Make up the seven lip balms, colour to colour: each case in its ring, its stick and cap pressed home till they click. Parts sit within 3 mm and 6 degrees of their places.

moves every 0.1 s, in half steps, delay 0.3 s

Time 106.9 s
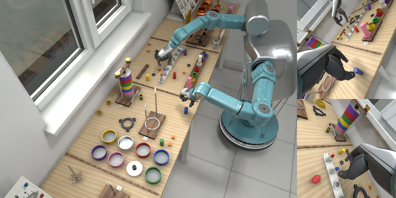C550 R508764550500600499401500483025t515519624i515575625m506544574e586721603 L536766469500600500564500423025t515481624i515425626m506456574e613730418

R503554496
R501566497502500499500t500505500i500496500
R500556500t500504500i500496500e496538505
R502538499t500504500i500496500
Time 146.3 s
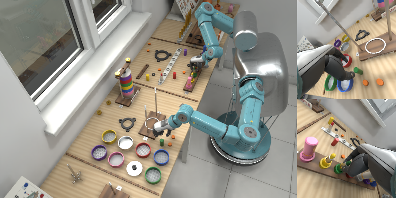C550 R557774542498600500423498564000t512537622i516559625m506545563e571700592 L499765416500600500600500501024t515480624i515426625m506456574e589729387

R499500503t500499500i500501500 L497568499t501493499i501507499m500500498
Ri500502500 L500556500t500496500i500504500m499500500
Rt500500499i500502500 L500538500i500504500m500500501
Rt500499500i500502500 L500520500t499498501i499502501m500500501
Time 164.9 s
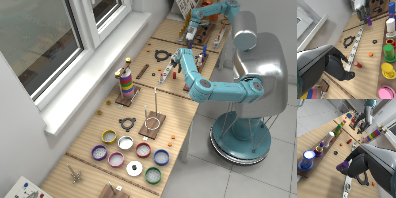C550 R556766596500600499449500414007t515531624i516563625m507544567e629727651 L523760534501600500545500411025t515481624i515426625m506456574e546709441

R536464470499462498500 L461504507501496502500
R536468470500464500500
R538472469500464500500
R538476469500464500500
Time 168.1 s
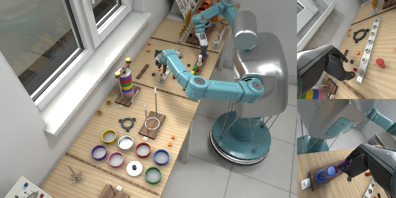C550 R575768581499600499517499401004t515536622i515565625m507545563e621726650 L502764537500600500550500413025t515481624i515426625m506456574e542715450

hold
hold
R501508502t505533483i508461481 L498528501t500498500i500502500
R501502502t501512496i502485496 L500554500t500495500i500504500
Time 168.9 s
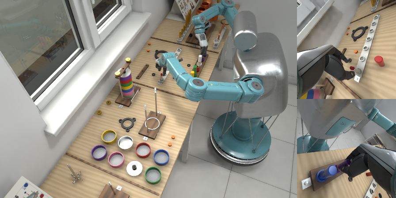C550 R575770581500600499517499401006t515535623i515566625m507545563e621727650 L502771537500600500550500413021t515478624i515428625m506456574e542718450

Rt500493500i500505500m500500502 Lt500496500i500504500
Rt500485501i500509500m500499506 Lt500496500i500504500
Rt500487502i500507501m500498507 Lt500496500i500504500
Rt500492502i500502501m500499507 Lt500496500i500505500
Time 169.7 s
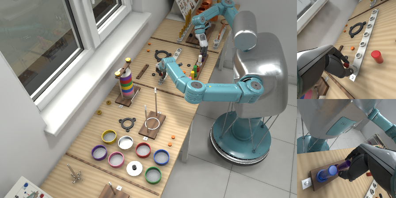C550 R575770581500600500517500401025t515519624i515576626m507543571e621727650 L502778537500600500550500413007t516469624i516438625m506456574e541722449

Lt501492497i501509497m500500498
Lt502486495i503514494m500500497
Lt502485495i503514494
Lt502485495i503515494m500500497
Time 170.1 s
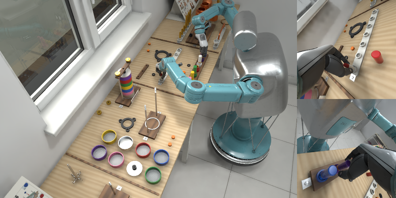C550 R575770581500600500517500401025t515519624i515574625m507544574e621726650 L502778537500600500550500413004t515468625i516440626m506456574e541722449

R500496500 L500496500i502514495m500500497
R500480500 L500480500498498501500m500500497
R498460501 L505462504m500500497e505472504
R487442505e488476495 L521448519e506464512
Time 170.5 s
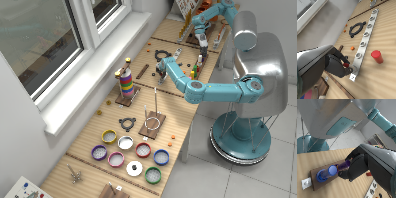C550 R575770581500600500517500401025t515519624i515574625m507544574e621726650 L502778537500600500550500413003t515466624i517441625m506456571e541722449

R470434511e479468490 L539448532m500500497e507462519
R446438523 L560460548e507464528
R428448530 L574478557m500500497e508466534
R418454533 L581488558
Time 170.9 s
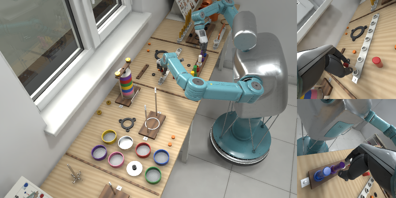C550 R573760582500600500517500401025t515519624i515574625m507544574e620724649 L505770540500600499551500414003t516466624i517441625m507456567e542717450

R420458532 L586492550
R433466527 L593494538m500499498
R450476521 L598496529e513470525
R474488511 L599496519e514468520
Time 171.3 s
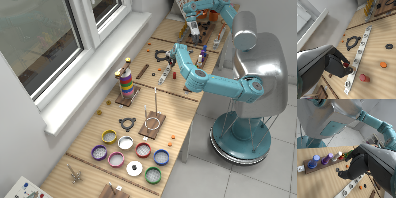C550 R558749588500600499517499402025t515519624i515574625m507544574e611718646 L521765551499600499551500414003t516466624i517441625m507456564e544710457

L600494512e517466520
L601494505e518466518
L598496499e519468520
L580496495
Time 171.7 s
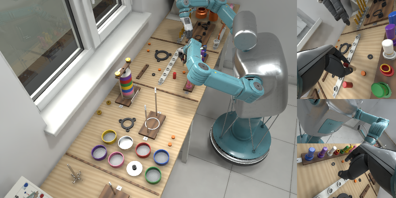C550 R549745591500600499517499402025t515519624i515574625m507544574e603715642 L542764556499600499551500414003t516466624i517441625m507455563e546704463

R500498500500498500500 L561496496
L530498498
L509500500
hold
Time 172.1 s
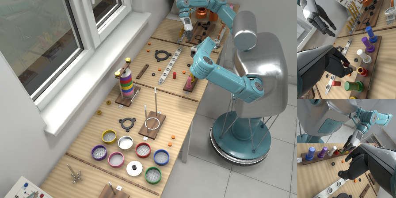C550 R549745592500600500517500402025t515519624i515574625m507544574e604715642 L560763556499600500551500414003t516466624i517441625m507455563e550697467

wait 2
L500502500
L499512498
L499520498
L499522498
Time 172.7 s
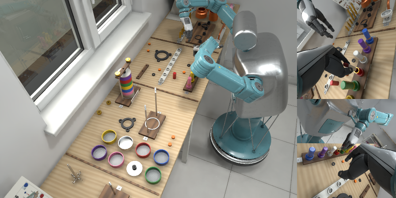C550 R549745592500600500518500402025t515519624i515574625m507544574e603715641 L563763556499600499551500414003t516466624i517441625m507455563e551696468

L500518500
L500516500
L500516500
hold
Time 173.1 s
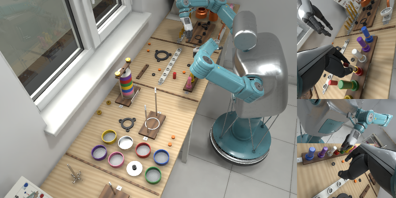C550 R549745592500600500518500402025t515519624i515574625m507544574e603715641 L563766555500600499551500414003t516466624i517441625m507455563e550698468

Lt503486496
hold
hold
L500512500t503473489i504526488m500500501
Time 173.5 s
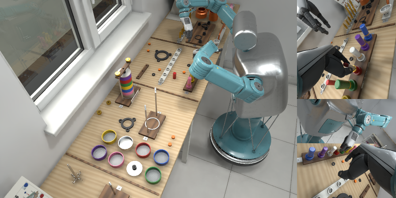C550 R549745592500600500518500402025t515519624i515574625m507544574e603715641 L563769556500600499551500414003t516466624i517441625m507455563e549699469

L500524500t505459477i508540475m500500502
L500528500t506454470i510545468m500500501
L500522500t506454470e496510505
L500520500i511545467m500500499e498504505
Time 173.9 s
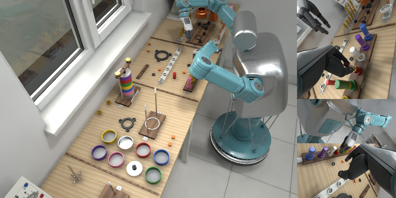C550 R549745592500600500518500402025t515519624i515574625m507544574e603715641 L563770556500600499551500414003t517466624i517441625m507455563e549700469

L500524500
L500528500499500498500
L498532501
L498532501
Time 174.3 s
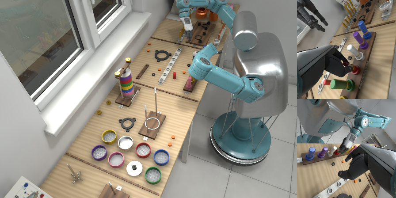C550 R549744591500600500518500402025t515519624i515574625m507544574e603715641 L563773556499600500551501414000t517463623i516440625m507455564e548701470

hold
hold
hold
L498514501t504465481i508537479
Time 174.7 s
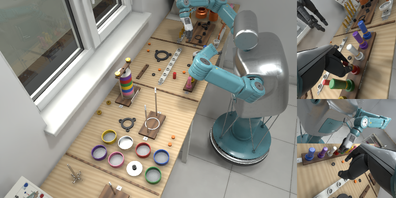C550 R549745591500600500518500402025t515519624i515574625m507544574e603715641 L563774556499600501551501414000t517463623i516440624m507455563e548702470

L498502501t501487495i502514495
L500502500t500501500i500499500
L500502500
Lt500501500i500498500
L500498500t500501500i500498500
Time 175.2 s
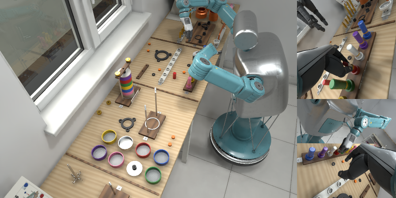C550 R549745592500600500518500402025t515519624i515574625m507544574e603715641 L563773556500600500551500414001t517464623i516440624m507455563e548702470

L500482500t500506500i500494500m500500502
L498460501t500515500i500486500m500500504
L487438502t499514501i500488501m500501506
L473432505t499509501i500494501m500500506e514470479
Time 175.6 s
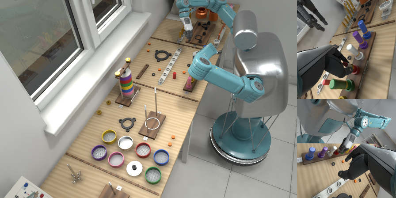C550 R549745592500600500518500402025t515519624i515574625m507544574e603715641 L563773556500600500551500414005t516466623i516437625m507455563e548702470

L442458514m500500506e502494486
L410490517m500501505e487522493
L394512500e478536480
L396520477e476540463
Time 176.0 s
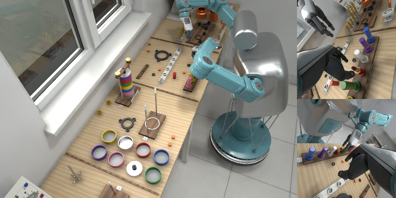C550 R549745591500600500518500402025t515519624i515574625m507544574e603715641 L560762556500600500551500414025t516480624i515425626m507456569e550697467

L404522452e481536449
L414520441500502500500e487528439
L432516441
L452512450
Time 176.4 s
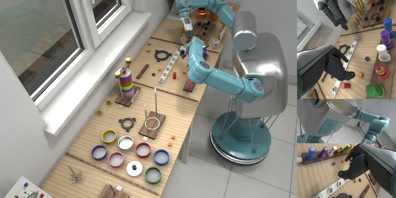C550 R549745592500600500518500402025t515519624i515574625m507544574e603715642 L540762556500600500551499414025t516481624i516426626m507457574e547703463

R500502500 L477508472
hold
hold
hold
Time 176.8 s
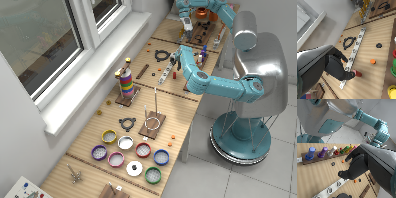C550 R549745591500600499518499402025t515519624i515574625m507544574e603715641 L525766544501600500550500413025t516481624i516426626m507457574e544708451

hold
hold
hold
L499500503
hold
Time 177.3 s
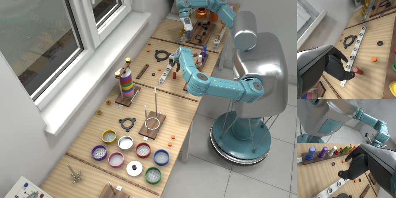C550 R549745591500600500518499402025t515519624i515574625m507544574e603715641 L524766543500600500550499413025t516481624i516426626m507457574e544709450

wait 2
L501526497t500499500i500502500
L501554497503498501500t500495499i500506499
L501564497t500498500i500503500
L500556500500500500500t500498500i500503500
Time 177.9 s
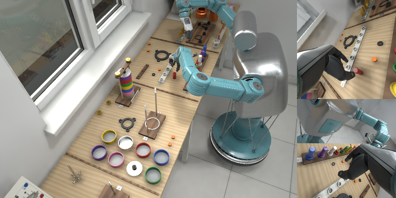C550 R549745591500600500518500402025t515519624i515574625m507544574e603715641 L524766543500600500550499413025t516481624i516426626m507457574e544709450

L500538500t500494499i500507499m500500499e496510506
L500520500t500497500i500505500m499500501e499502503
L500506500t499497500i499505500
L500502500t500498501i500503501
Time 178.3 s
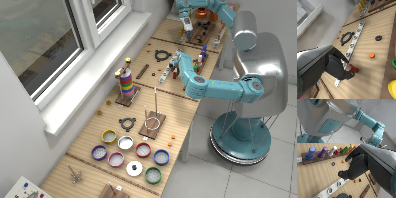C550 R549745591500600500518500402025t515519624i515574625m507544574e603715641 L524778543500600501550500414020t516478624i516429626m507457574e542715450

Lt499497500i500505500
Lt500496500i501506500
Lt500495500i501507500
Lt500496499i500505498m500500499
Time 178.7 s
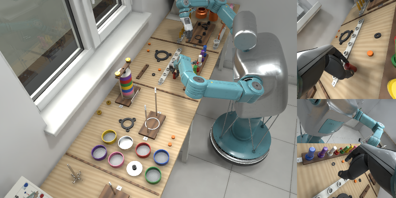C550 R549745591500600500518500402025t515519624i515574625m507544574e603715641 L524780543500600500550500414013t515474624i515435626m506457574e542715451

L500498500t501490497i501510496m500500497
L502484499t501484495i502515494
L508464503m500500497
L527450509t501484496i502515495m500500497
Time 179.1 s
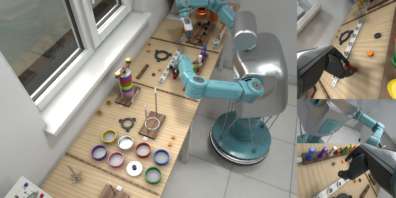C550 R549745591500600500518500402025t515519624i515574625m507544574e603715641 L524780543500600500550500414010t515473625i516439626m506457574e542715451

L549442518m500500497
L568442524m500500497
L580442524e521448523
L583444527m500500497e523446531
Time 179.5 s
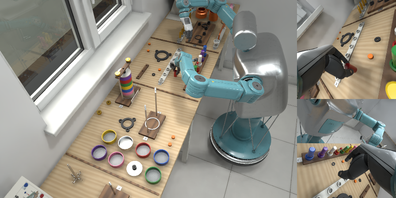C550 R549745591500600500518500402025t515519624i515574625m507544574e603715641 L527774544500600500550500414009t515472624i516440625m506456571e543712451

L583444527e524450535
L585450526m500500497e524456535
L583454527e526458538
L570474523m500500497
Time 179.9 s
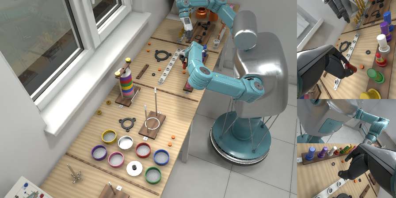C550 R549745591500600500518499402025t515519624i515574625m507544574e603715641 L543761549500600500550501414008t515471624i515440625m506456568e547701455

L551496517
L527506509
Lm500499499
hold
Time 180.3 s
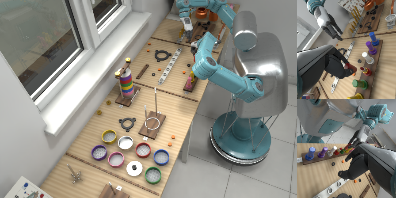C550 R549745591500600500518500402025t515519624i515574625m507544574e603715641 L560753554500600500550500414008t515471624i515440625m506456565e552693463

hold
hold
hold
L497512504
